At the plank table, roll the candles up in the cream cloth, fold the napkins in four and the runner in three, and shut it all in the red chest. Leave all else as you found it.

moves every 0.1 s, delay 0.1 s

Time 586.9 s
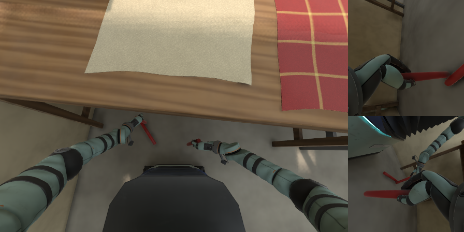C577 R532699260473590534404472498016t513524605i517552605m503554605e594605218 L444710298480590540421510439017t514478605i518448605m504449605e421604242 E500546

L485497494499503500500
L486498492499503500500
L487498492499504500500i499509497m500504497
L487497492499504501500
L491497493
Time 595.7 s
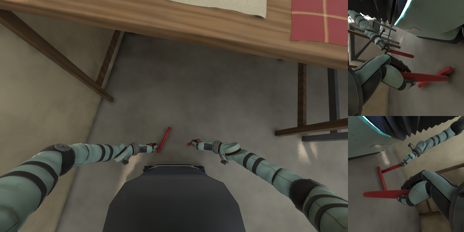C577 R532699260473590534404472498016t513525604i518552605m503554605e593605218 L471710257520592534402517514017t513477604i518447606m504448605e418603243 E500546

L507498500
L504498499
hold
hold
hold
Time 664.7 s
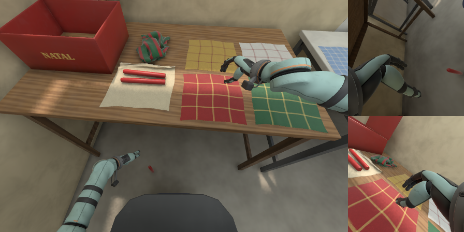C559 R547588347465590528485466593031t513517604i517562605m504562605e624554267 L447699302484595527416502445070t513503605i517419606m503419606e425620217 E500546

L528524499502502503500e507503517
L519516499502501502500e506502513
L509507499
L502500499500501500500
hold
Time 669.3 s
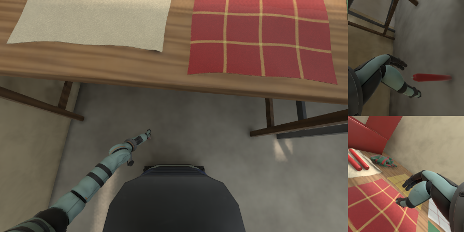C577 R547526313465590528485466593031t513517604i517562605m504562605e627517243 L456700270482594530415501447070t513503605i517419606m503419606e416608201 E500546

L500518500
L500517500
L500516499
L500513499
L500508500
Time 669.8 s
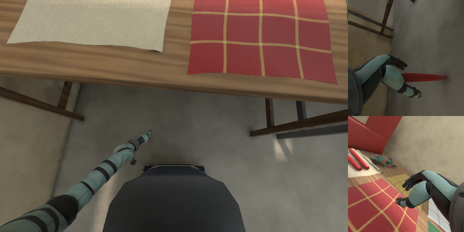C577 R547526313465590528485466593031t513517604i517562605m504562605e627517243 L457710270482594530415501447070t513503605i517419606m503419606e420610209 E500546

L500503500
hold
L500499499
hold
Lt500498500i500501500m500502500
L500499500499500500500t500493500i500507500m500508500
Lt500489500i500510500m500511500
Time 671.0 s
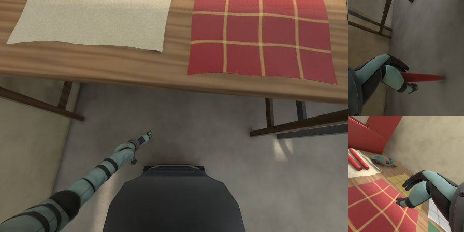C577 R547526313465590528485466593031t513517604i517562605m504562605e627517243 L457711270482594529415500448037t513485605i517436606m504435606e420610211 E500546

Lt500501499i500503499m500502499
Lt500496499i500506499m500502499
Lt500498500i500501500
Lt500497500i500502500m500502500
Lt500500501i500498500m500500501
hold
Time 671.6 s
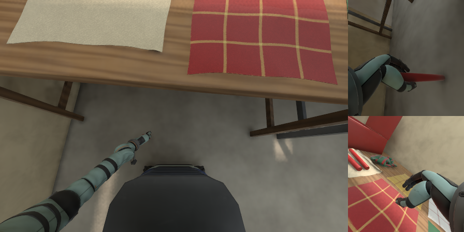C577 R547526313465590528485466593031t513517604i517562605m504562605e627517243 L456711270482594529415500448031t513483605i517439605m504439606e420610211 E500546

Lm500499500
Lt500500499
Lt500500499
Lt500495499i500502500m500503500
L500498500500499500500t500495500i500504500m500505500
Lt500496500i500504500m500505500
Lt500497500i500504500m500505500
L501498499t500497500i500504500m500505500
Lt500497500i500504500m500505500
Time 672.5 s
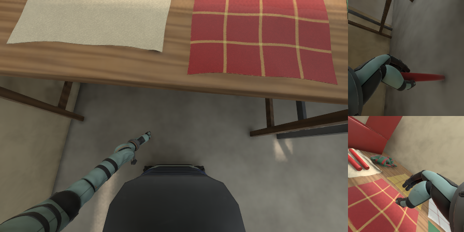C577 R547526313465590528485466593031t513517604i517562605m504562605e627517243 L456711270482594529415500447022t513478604i517443605m504444605e420610210 E500546

L500498500t500501500i500504500m500505500
Lt500499500i500501500m500501500
Lt500494498i500502499m500501499
Lt501488497i500504498m500501498
hold
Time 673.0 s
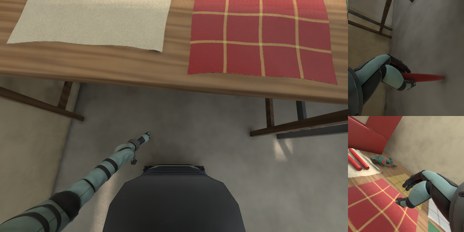C577 R547526313465590528485466593031t513517604i517562605m504562605e627517243 L456711270482594529415500447019t513477604i517445605m503447606e420610210 E500546

Lt500491498i500505499m500504499
Li500506499m500504499
Lt500495499i500504499m500503499
hold
hold
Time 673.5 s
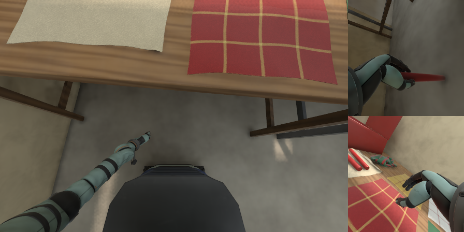C577 R547526313465590528485466593031t513517604i517562605m504562605e627517243 L456711270482594529415500447018t513476604i518445605m503447605e420610210 E500546

hold
hold
L500498500501500500500t500491498i500505499m500503499
Lt500490498i500506499m500504499
hold
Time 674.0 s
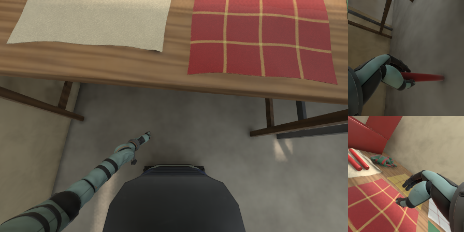C577 R547526313465590528485466593031t513517604i517562605m504562605e627517243 L456711270482594529415500447017t513476604i518445605m503447605e421610210 E500546

hold
hold
L501497500
L501494500
L500492499
L499491499
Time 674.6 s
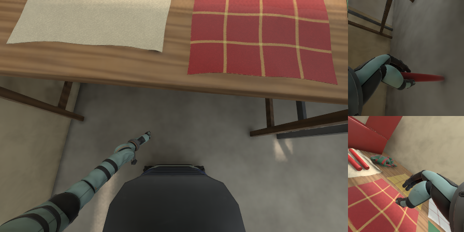C577 R547526313465590528485466593031t513517604i517562605m504562605e627517243 L457709270482594529415500447017t513476604i518445605m503447605e420610208 E500546

L500490499
L500488500t501489497i499507498m501505498
L499487500t501487496i499508497
L499487500t501486496i499509497
L500488499
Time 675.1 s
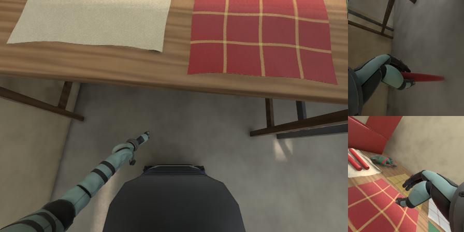C577 R547526313465590528485466593031t513517604i517562605m504562605e627517243 L456703270482594529415500447017t513476604i518446605m504447605e417608203 E500546

hold
L500497500
hold
hold
hold
R500499499 L500497500
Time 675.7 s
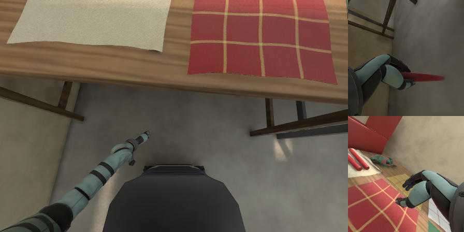C577 R547526313465590528485466593031t513517604i517562605m504562605e627517243 L457702270482594529415500447017t513476604i518446605m504447605e417608202 E500546

R500500499e500499501 L500494501e501496503
Re500495500 L500491501e501491504
R499499499e500492499 L500488501501500500500e501488505
Re500491499 L500487500e502486505
Re500490498 L500485500e502484506
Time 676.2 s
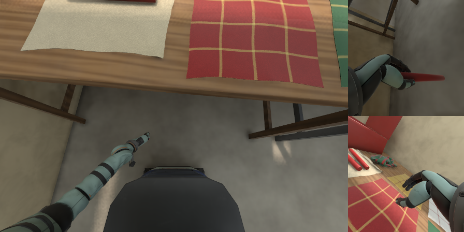C575 R547533317465590528485466593031t513517604i517562605m504562605e627520245 L457704274482594530415501447017t513476604i518446605m504447605e417610206 E500546

Re500489497 L500483500e502481506
R500500499e499488497 L500482500e503479507
Re499488497 L500480500e504476508
Re499488498 L500479499e504474508
Re498489498 L500478499e504474508
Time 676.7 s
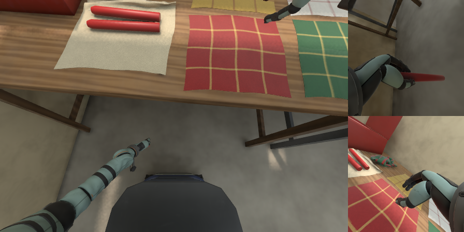C570 R547550326465590528485466593031t513517604i517562605m504562605e627528251 L457710284482594530415501447017t513476604i518446605m504447605e419614218 E500546

Re498490498 L500478499e503474508
Re498491498 L500478499e503474508
Re497492498 L500478499e504474507
Re497492498 L500478499e504474507
Re497492497 L500479498e505474508
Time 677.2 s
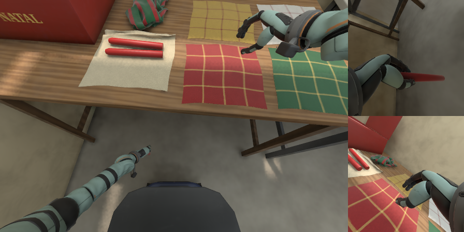C565 R547567335465590528485466593031t513517604i517562605m504562605e626539258 L457715293482594530415501447017t513476604i518446605m504447605e421616230 E500546

R500498498e496492497 L500480499e506473510
Re496493497 L500481499e508473512
R499498499e495493497 L500482498e511473513
Re495494498 L500484499e511476512
Re496495498 L500486498e509481509
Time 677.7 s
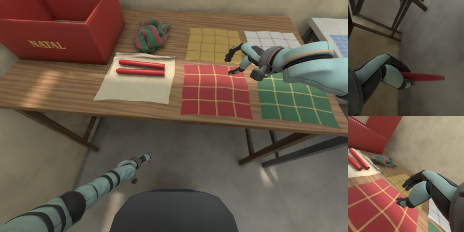C561 R547582344465590527485466593031t513517604i517562605m504562605e625550264 L457722301482593530415501447017t513476604i518446605m504447605e426618244 E500546

R500498499e497496498 L500488499e506486506
Re498497499 L499491499e506489505
L500493499499500500500e505493504
R500497499 Le503496503
hold
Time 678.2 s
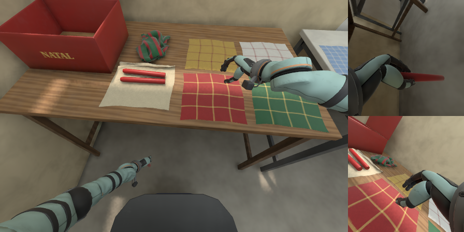C559 R547588347465590527485466593031t513517604i517562605m504562605e624554266 L457724304482594529415500447017t513476604i518446605m504447605e429618249 E500546

hold
R499497499
hold
hold
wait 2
Le504502496
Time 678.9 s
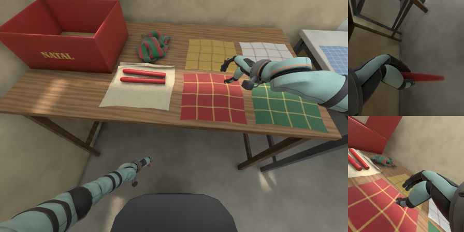C559 R547588347465590528485466593031t513517604i517562605m504562605e624554266 L457724303482594529415500447017t513476604i518446605m504447605e429618248 E500546

hold
Le504502496
hold
L500498499e505502497
Le506502496
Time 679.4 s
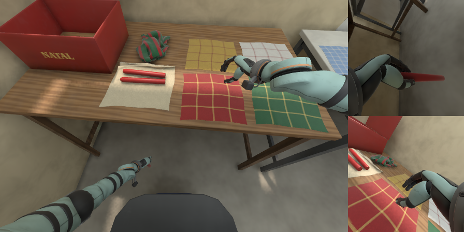C559 R547588347465590528485466593031t513517604i517562605m504562605e624554266 L457724303482594529415500447017t513476604i518446605m504447605e431619246 E500546

hold
Le505502497
hold
L500491501e491501493
L505477503501500500500
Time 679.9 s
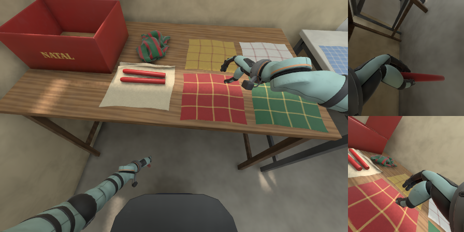C559 R547588347465590527485466593031t513517604i517562605m504562605e624554266 L457722304482594529415500447017t513476604i518446605m504447605e430620242 E500546

L510465501501499500500
L513458494500498499500
L511456491498498499500
L512454494498498499500
L513453496499498499500
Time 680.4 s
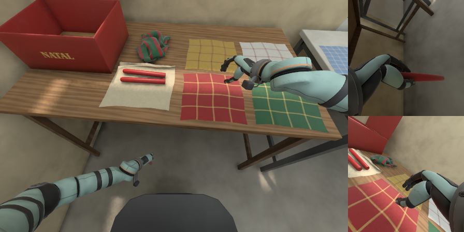C559 R547588347465590528485466593031t513517604i517562605m504562605e624554266 L464700302481594529417500444017t513476604i518446605m504447605e405608251 E500546

L513453497499498499500
L513453498499498500500
L513453498499498500500e488485512
L513452498e491486513
L514452498499498500500e494489510
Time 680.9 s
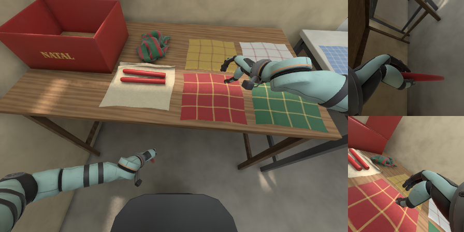C559 R547588347465590528485466593031t513517604i517562605m504562605e624554266 L471674301481594527419500441017t513476604i518446605m504447605e396600257 E500546

L514453498e497491509
L514452498500498500500e499493510
L513452498500498500500e501495511
L512453498499498500500e503496512
L512452498499497500500e506497512
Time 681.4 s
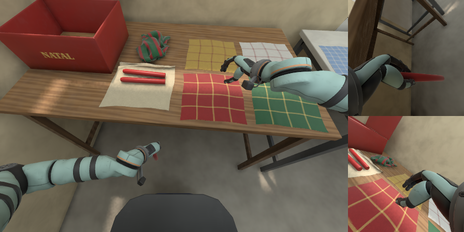C559 R547588347465590528485466593031t513517604i517562605m504562605e624554266 L478649299480595525422500438017t513476604i518446605m504447605e396596262 E500546

L511452498500496500500e510500512
L510452499500494500500e514502513
L509451499500493500500e518504515
L508450499500493500500e523505516
L508451499500492500500t502486496e528506518
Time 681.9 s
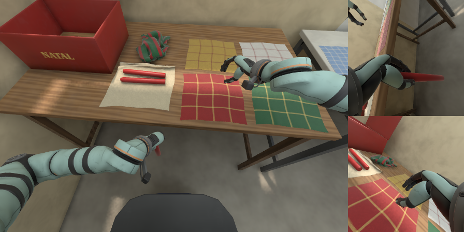C559 R547588347465590528485466593031t513517604i517562605m504562605e624554266 L483622298478595522429500430017t513476604i518446605m504447605e404597269 E500546

L508451499500492501500e533503522
L508451499500492501500e536495527
L508451499500493501500e530475541
L509450499500494500500e517434560
L509450500500493500500e509398565
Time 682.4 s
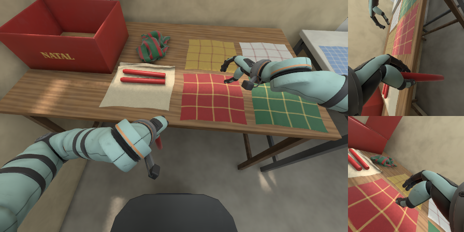C559 R547588347465590528485466593031t513517604i517562605m504562605e624554266 L487596298476595520439501421017t514476604i518446605m504447605e418584289 E500546

L507450500499492501500e509386548
L506449498499491501500e511393526
L507448497499491500500e511411509
L507449501499492499500
L506453507499492499500
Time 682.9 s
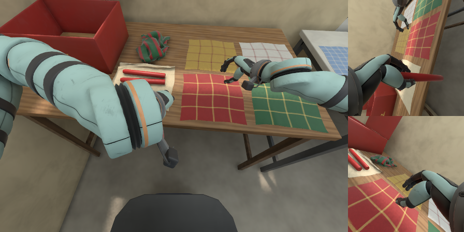C559 R547588347465590528485466593031t513517604i517562605m504562605e623554266 L491570299472595516452501412017t514476604i518446605m504447605e424531302 E500546

L499464517498492496500
L490479528497493491500t500486495e477518497
L483493537497494488500e470544498
L480503543498494488500e473553495
L480507545499493488500e479555493
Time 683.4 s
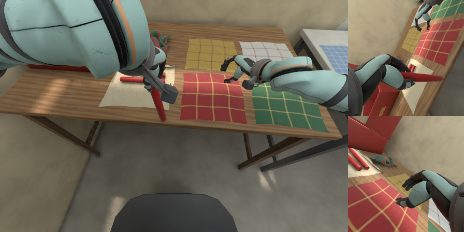C559 R547587347465590527485466593031t513517604i517562605m504562605e624554266 L487560315486599507464502407017t514476604i518446605m504447605e414539299 E500546

L480508544499493488500e486555491
L480510544498494488500e491552490
L480511544498494488500e496545490
L480512543499493488500e500539490
L481513543499493488500e504533491
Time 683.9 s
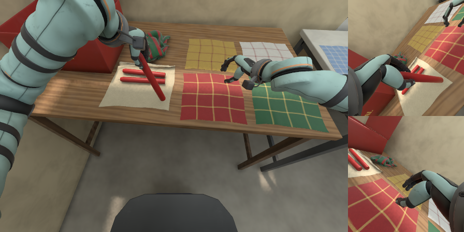C559 R547587346465590528485466593031t513517604i517562605m504562605e624554266 L477566340509600501477503403017t514476604i518446605m504447605e409563294 E500546

L484512537499494490500e505525493
L488509526500496493500e505517496
L493505515501498496500
L498501506501499498500
L500499500
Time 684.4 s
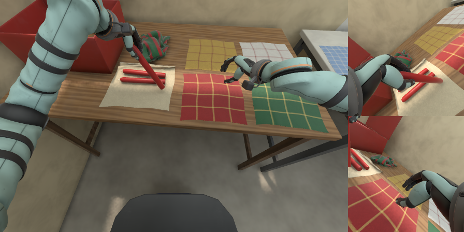C559 R547588347465590528485466593031t513517604i517562605m504562605e624554266 L472570353521598500484504401017t514476604i518446605m504447605e410571292 E500546

hold
hold
hold
L501502498500500499500
L503505497500500498500
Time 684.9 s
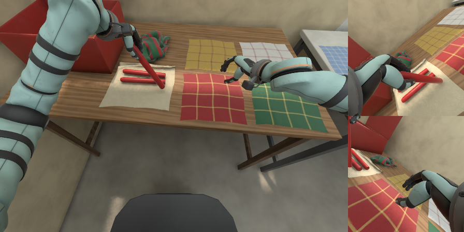C559 R547588347465590528485466593031t513517604i517562605m504562605e624554266 L472571353522598501484504401017t514476604i518446605m504447605e410572292 E500546

L503506496500500497500
L502506496499499497500
L501504498
L499503499500500499500t499486496
L491505499500501494500
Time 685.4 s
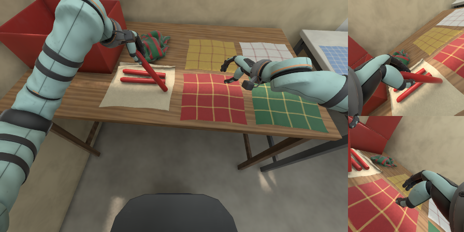C559 R547588347465590528485466593031t513517604i517562605m504562605e624554266 L473575352525597500485504401017t514476604i518446605m504447605e410575291 E500546

L482508500499500488500
L479509501499500485500
L480510500499500485500
L481511500499500486500
L482513501499500486500
